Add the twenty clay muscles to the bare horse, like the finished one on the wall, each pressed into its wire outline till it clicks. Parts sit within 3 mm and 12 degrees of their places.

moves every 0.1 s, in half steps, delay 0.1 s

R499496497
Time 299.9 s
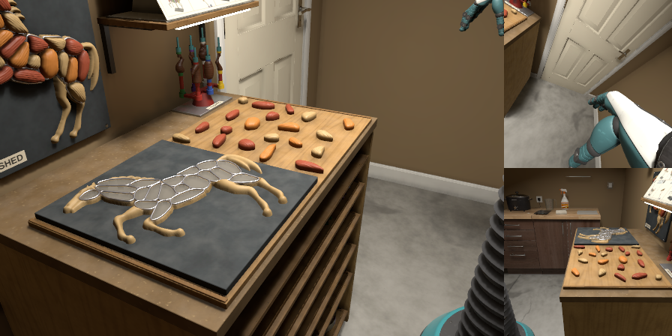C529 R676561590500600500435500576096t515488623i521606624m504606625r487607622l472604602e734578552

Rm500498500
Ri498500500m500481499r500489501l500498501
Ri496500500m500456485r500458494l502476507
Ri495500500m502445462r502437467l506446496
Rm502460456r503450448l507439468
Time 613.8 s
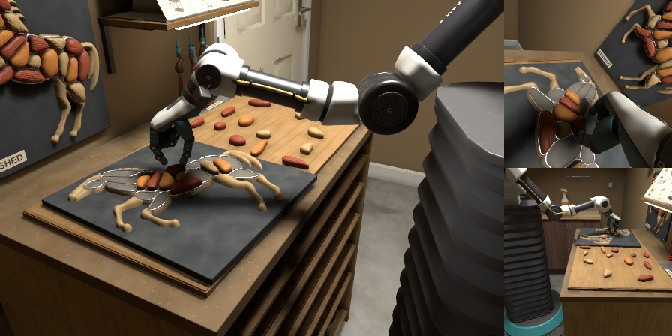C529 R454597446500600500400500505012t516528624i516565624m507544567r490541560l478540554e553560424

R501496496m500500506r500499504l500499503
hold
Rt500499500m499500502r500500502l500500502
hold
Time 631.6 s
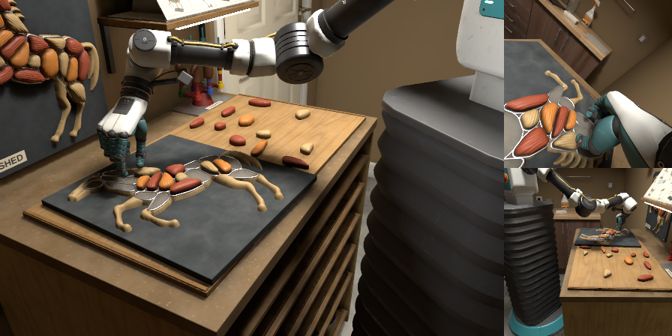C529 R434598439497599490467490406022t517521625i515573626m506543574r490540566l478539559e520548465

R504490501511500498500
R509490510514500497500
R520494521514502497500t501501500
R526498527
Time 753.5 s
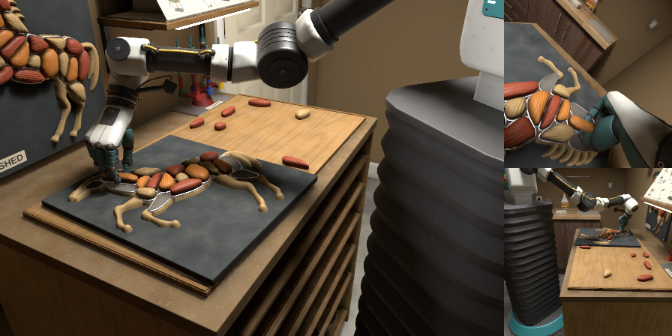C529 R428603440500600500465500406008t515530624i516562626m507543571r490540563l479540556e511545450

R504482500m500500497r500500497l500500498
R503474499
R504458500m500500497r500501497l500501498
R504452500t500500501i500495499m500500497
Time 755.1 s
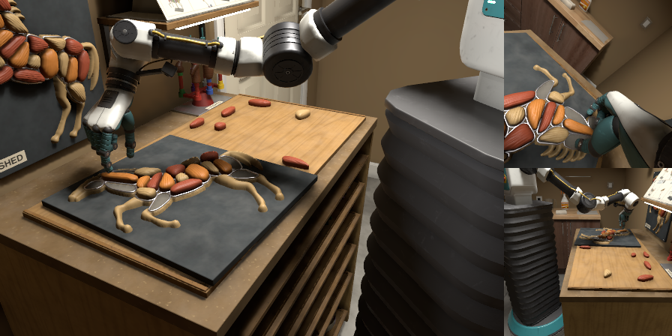C529 R428594441500600501459501409042t515508625i515587626m506543574r490540566l479540559e514546454

R516494519499546502500t500493499
R517492522500554500500
R520494525500562500500
R522494526500568500500
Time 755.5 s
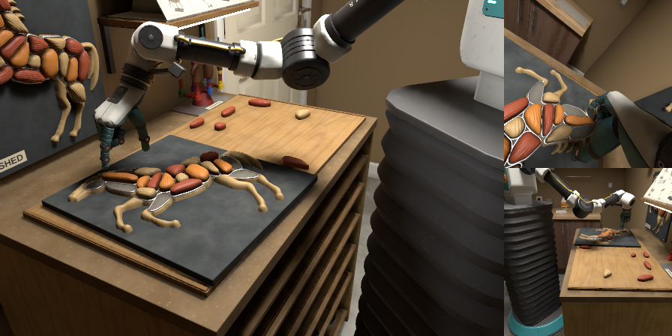C529 R431593445500600501433501426058t515497624i515597626m506543574r490540566l479540559e523550462

R523496528499572502500
R523496528497570501500
R521498528498566499500
R518498524500560500500
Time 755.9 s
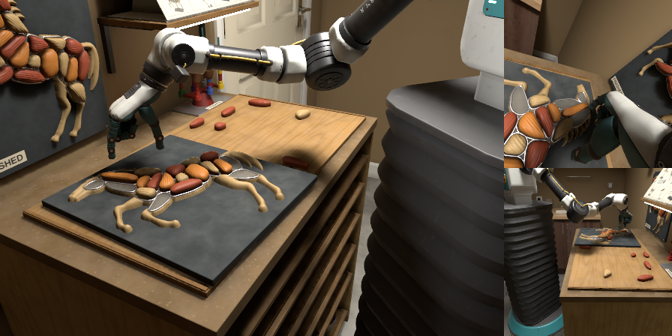C529 R435593450500600500407500463058t515497624i515597626m506543574r490540566l479540559e535554470

R514500518500550500500
R512500513500538500500
R507500509501526498500
R505498504501516498500
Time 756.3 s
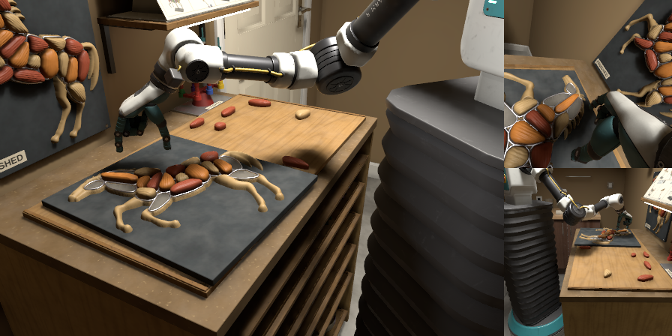C529 R437593454500600500400500492058t515497624i515597626m506543574r490540566l479540559e540556470

R504498501500508500500
R503496499
hold
hold
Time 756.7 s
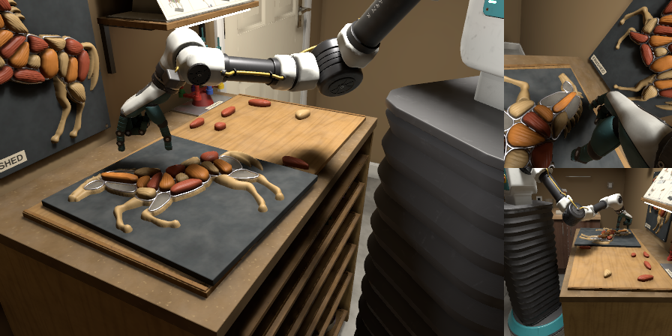C529 R438594455500600500400500498058t515497624i515597626m506543574r490540566l479540559e541557470

hold
B498498496
B493493489
B486487480
B480482471
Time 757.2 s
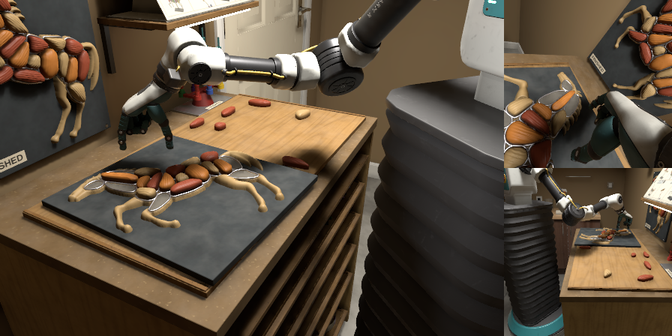C529 R439594457500600500400500499058t515497624i515597626m506543574r490540566l479540559e542557472

B475478463
B472475458
B469472454
B468472452
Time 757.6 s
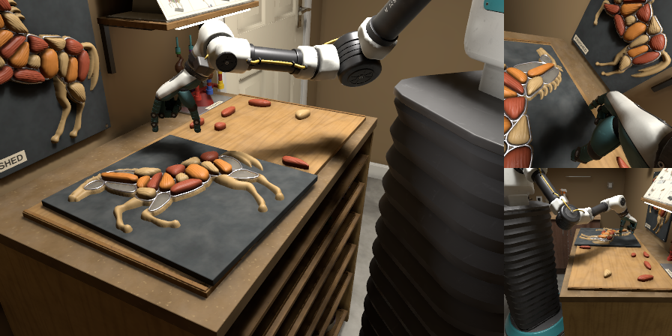C529 R453594483500600500400500509058t515497624i515597626m506543574r490540566l479540559e558556487

B469473453
B471474456
B474476461
B479481468
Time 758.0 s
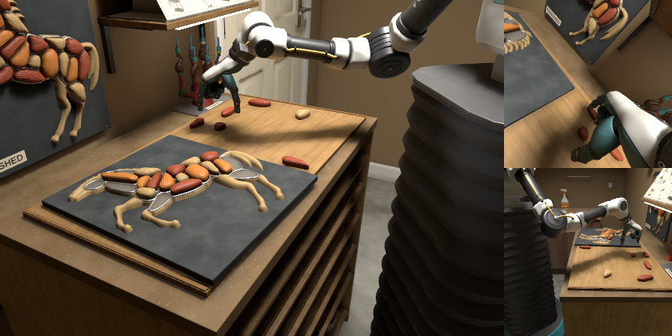C529 R477594515500600500402500522058t515497624i515597626m506543574r490540566l479540559e580557505

B484486476
R496498494 B490491485
hold
hold
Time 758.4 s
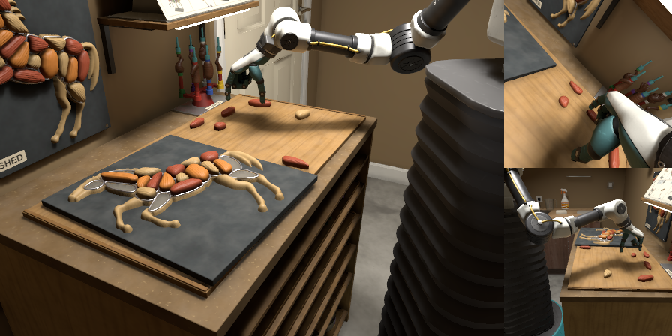C529 R492593531499600500404500529058t515497624i515597626m506543574r490540566l479540559e594557513

hold
hold
hold
hold
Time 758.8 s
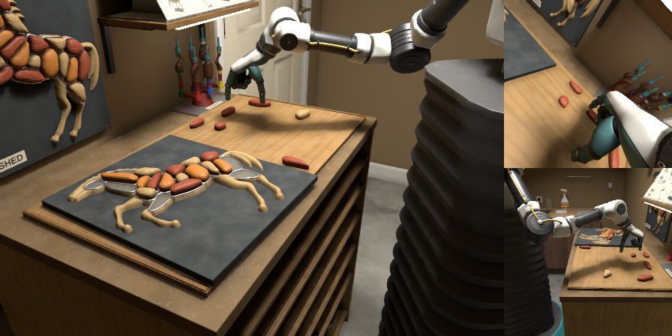C529 R491594531500600500404500529058t515497624i515597626m506543574r490540566l479540559e594557513

hold
hold
hold
hold
